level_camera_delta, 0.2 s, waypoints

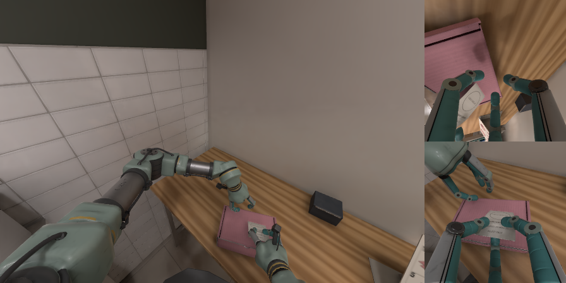R 176 571 265, 2 55 83, 78 51 -36, 26, tips 0 -21 146, 18 10 146, -18 10 147. L 144 590 404, 36 93 8, -2 -8 100, 40, tips 0 25 147, 30 -14 149, -22 -13 147. Base. Camera 1523, 0 53 85, 100 0 0

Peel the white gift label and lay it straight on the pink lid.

R491489512508500498499t500500500i501500500m500500500 L490494500500501500495t500500500i492501498m500500500 B500500500
